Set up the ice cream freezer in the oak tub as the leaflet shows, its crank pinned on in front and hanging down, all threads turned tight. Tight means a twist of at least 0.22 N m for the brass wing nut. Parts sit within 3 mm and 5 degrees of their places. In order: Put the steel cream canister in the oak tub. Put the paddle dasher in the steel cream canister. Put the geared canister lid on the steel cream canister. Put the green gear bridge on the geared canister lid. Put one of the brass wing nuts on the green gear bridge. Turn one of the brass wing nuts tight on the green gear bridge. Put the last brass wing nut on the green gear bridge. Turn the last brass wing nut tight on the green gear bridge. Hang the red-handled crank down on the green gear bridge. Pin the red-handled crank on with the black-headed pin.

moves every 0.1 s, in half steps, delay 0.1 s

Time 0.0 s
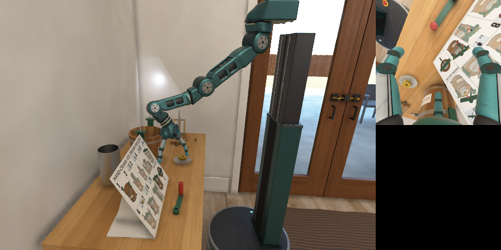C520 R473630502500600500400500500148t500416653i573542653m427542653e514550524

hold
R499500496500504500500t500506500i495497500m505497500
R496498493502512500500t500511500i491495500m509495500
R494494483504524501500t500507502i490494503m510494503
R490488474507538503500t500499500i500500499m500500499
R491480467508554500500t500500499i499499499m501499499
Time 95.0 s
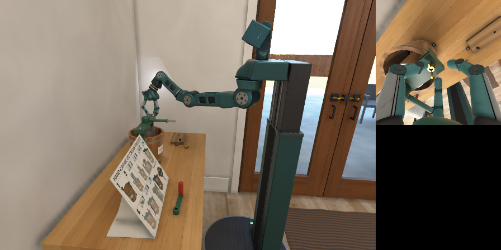C520 R438610610501600500597499526045t500468653i526515653m474515652e501578576

R548502513
R547500490t500503499
R539500469t500505499
R518500455t500506499
R498500451t500505499
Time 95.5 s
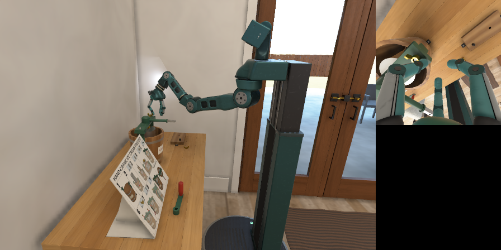C520 R447610609500600500597500525045t500468653i526515653m474515652e506588577

R475500458t500503499
R458502473
R451502498t500498501
R456502520t500496501
R472502538t500495502
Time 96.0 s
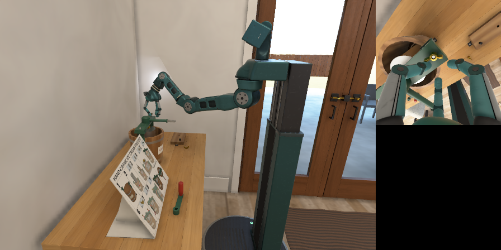C520 R440610603501600500597499525041t500474651i526515653m474515652e502587573

R489500547t500495502
R512500547t500495501
R531500539
R546502520
R550500500t500503499
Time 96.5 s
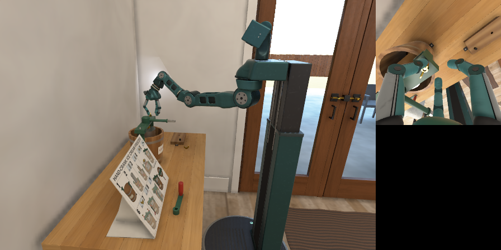C520 R440610612501600500597500526047t500465653i526515653m474515652e503579577

R542500475t500505499
R528500460t500507499
R504500451t500506499
R480500454t500504499
R461502468t500501500
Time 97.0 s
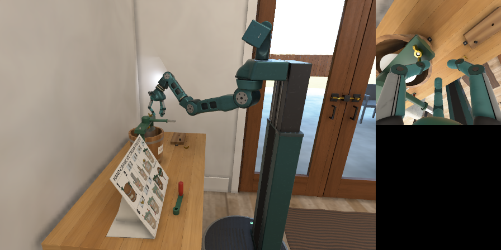C520 R447610605500600500597500525042t500472652i526515653m474515652e505591576

R453502489t500498501
R454502514t500496501
R466502533t500495501
R484500544t500494501
R504500547t500495501
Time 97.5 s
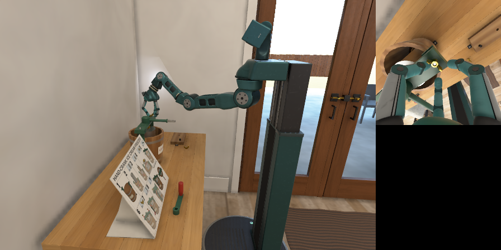C520 R437611606501600500597499526043t500472652i526515653m474515652e501582574

R525500542t500497501
R540500530
R548500506t500502500
R545500484t500504499
R533500463t500506499
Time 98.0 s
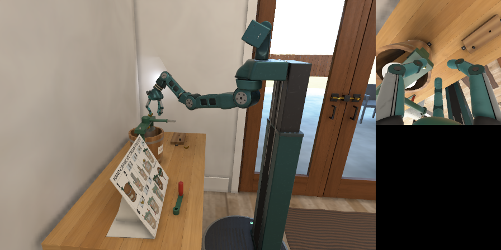C520 R444611612500600500597500525048t500464654i526515653m474515652e504583578

R515500452t500506499
R488500453t500505499
R471502465
R461502483t500499500
R466502498t500497501
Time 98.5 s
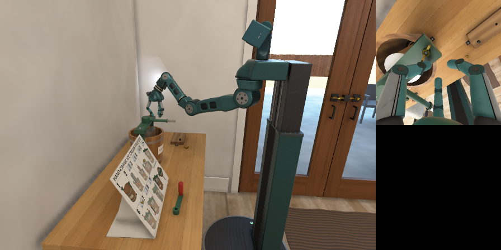C520 R444611603500600500597500525041t500474651i526515653m474515652e504591574

R475502506t500496501
R483502507t500495501
R491500505t500493502
R495500504t500492502
R502498499t500491502
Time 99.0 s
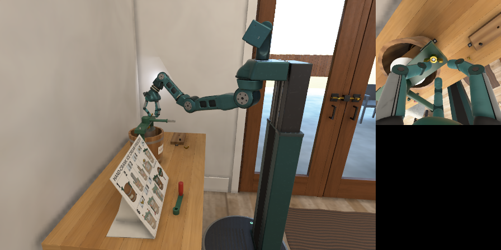C520 R440611603501600500597499526041t500474651i526515653m474515652e502586573

R510498497t500491502
Rt500493502
Rt500498501
Rt500503499
Rt500504499
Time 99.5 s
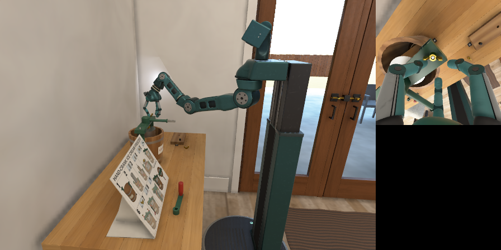C520 R441611603501600500597499526047t500466654i526515653m474515652e502588573

hold
R494500502
R487500504t500501500
R480498510
R479498519
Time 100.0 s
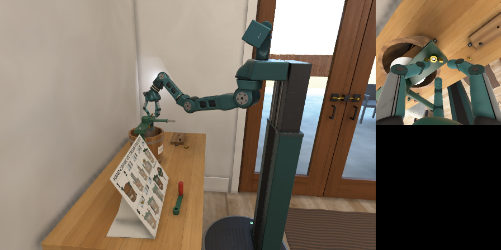C520 R440611603501600500597499526042t500472652i526515653m474515652e502586573

R481500527t500496501
R485500534
R493498538t500493501
R498498540t500492502
Rt500492502
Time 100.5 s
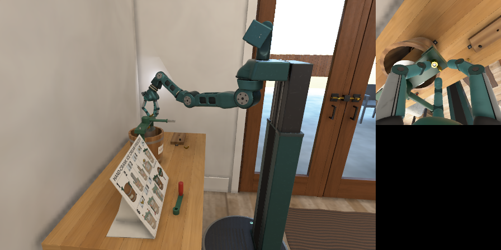C520 R438611606502600498596498528042t500473651i526515653m474515652e501579575

R496500537t500492502
hold
R494500535
Rt500493501
Rt500494501
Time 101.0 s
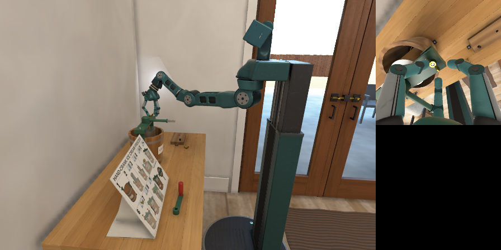C520 R438610606502600498596499529044t500469652i526515653m474515652e501578576

hold
R491500532t500493501i502501500m498501500
R488500522
R487500512
R494498500
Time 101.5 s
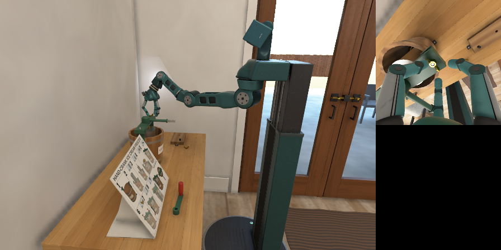C520 R438610606502600499596499529047t500469652i528516653m472516652e501578576

R499492490t500492502
R503482489
R505468490t500504500i496498500m503498500
R508460493t500508499i495497500m504498500
R518460503500504500500t500508499i495497500m504498500
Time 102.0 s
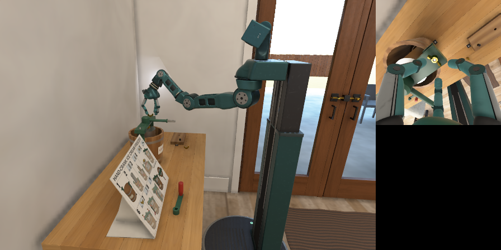C520 R438607604501600500597499526050t500463654i528516653m472516652e501582574

R539474519498510501500t500507499i496498500m504498500
R564496533498516501500t500503499i497498499m502499499
R587530538498520499500t500508497i490494496m509495497
R596558540498524499500t500502500i499500500m501499500
R591582537498526499500t500504499i495497498m505497499
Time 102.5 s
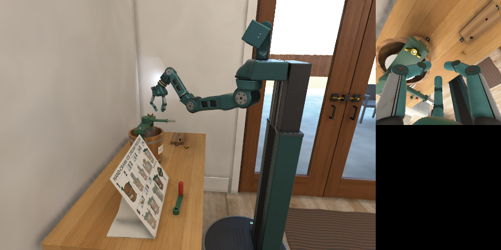C520 R453605610500600499599500514028t500476651i518510651m481511651e506587578

R583596531499526498500t500498502i505503502m497502502
R575604527499526498500t500499501i504502501
R574608524499524498500
R572608522501524498500
R570606518501524498500
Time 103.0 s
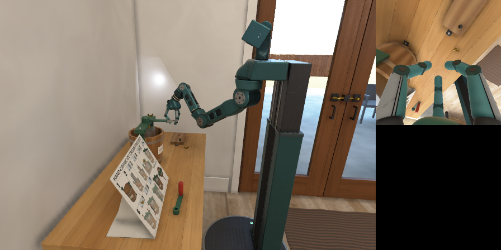C520 R472628617500600498600500493033t500475652i521512652m479512653e522611577

R570606516502524499500
R568602517502524499500
R560588513502520499500
R549570510502516499500
R533548505502512499500
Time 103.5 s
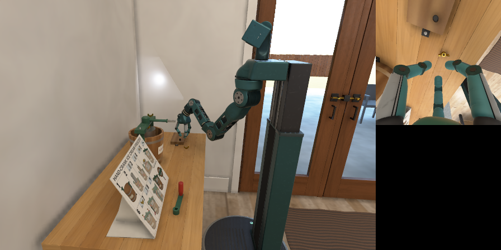C520 R489654622500600499596499473034t500475652i522513652m478513653e537628569

R518528503
R507510502
hold
R500500500
hold
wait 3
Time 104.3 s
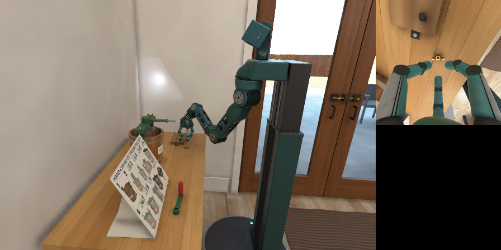C520 R494661623501600500595499468034t500475652i522513652m478513653e541632566

R500510500
R500522500
R498542499501498502500
R498556499
R500558500
R500548500500500500500
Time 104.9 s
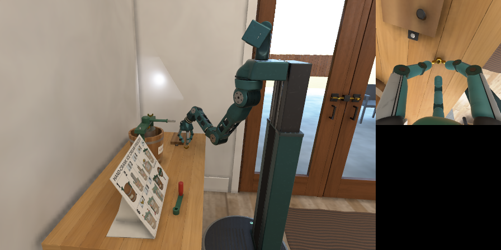C520 R493669623500600500595500468034t500475652i522513652m478513653e543634564

R502536499
R502526499
R500514500
hold
hold
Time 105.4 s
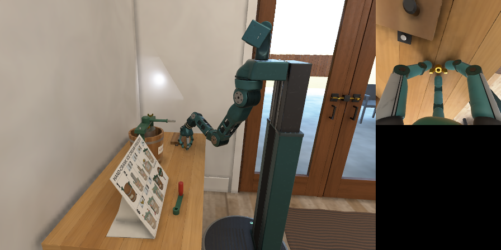C520 R494677623500600500595500468034t500475652i522513652m478513652e544635562

Rt500503500i498499500m502499500
Rt500505500i496498500m504498500
Rt500505500
Rt500505500i496498500m504498500
Rt500505500i496498500m504498500
Rt500505500i496498500m504498500
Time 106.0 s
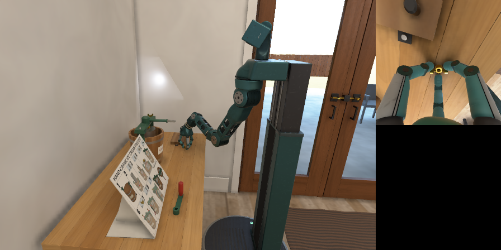C520 R494677623500600500595500468024t500480652i518510652m482511652e544635562

Rt500505500i496498500m504498500
Rt500505500i496498500m504497500
Rt500505500i496498500m504497500
Rt500500499i495497500m500500499
Rt500499499m500500499
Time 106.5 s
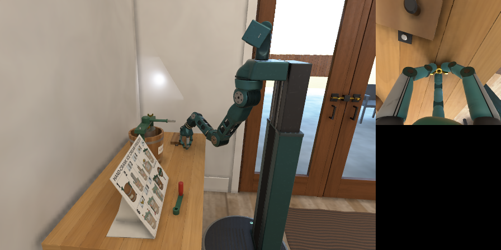C520 R494677623500600500595500468014t500487653i514508653m486508653e544635562

Rt500502499i498499499m502499499
Rt500506498i495497496m508496497
Rt500509497i491495495m512493495
Rt500510496i488493493m513492493
Rt500509496m513493494
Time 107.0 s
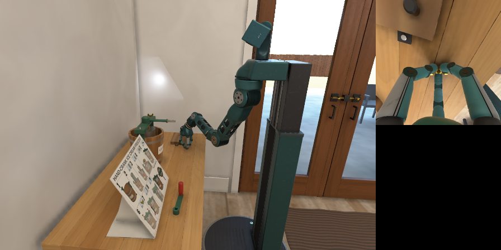C520 R494677623500600500595500468011t500489652i511507652m486508653e544635562

hold
hold
R500490500
R500474500
R493444498
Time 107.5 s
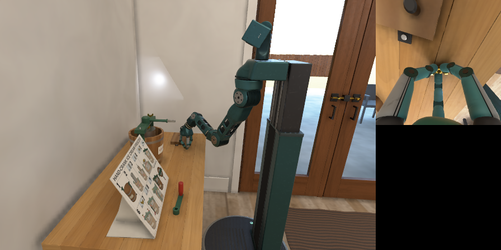C520 R494677623500600500595500468010t500489652i511506652m486508653e544635562

R484420494500498500500
R467400487500494500500
R450388480498492501500i489494494m513494493
R437386471498490501500i489494494m514494493
R429388467498490501500i489494494m514494493
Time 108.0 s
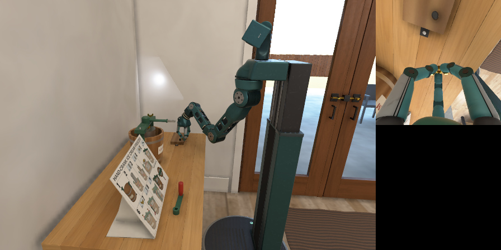C520 R488656620499600500596501472010t500490652i511506652m486508653e537630567

R426392464499488502500i489494494m514494493
R423394461499488502500i489494494m514494493
R422398457499488502500i489495494m514494493
R422400455499488504500m514494493
R422400450500488506500i489495494m514494493
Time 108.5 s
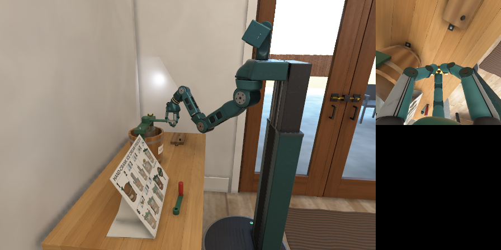C520 R468628610498600499598502482009t500490652i511506652m486508653e521615572

R422404444502488506500i489495494m514494493
R424410435502486506500i489495495m514494493
R424416427502484506500i489495495m514495493
R424426416501482504500i489495495m514495493
R427438405501480504500i489495494m514495493
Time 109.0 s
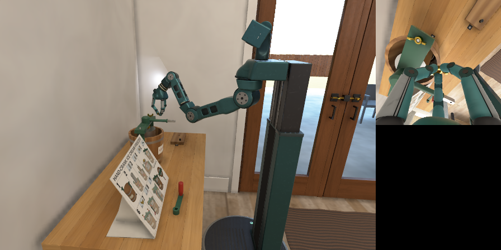C520 R448604595493600500600507494010t500490652i511507652m486508653e504598569

R434460393501478502500i489495494m514495493
R441482382499478498500i489495494m515495493
R452510377500478494500i489495494m515495493
R463530379500478494500i489495494m515495493
R477542396502480493500i489495494m515495493
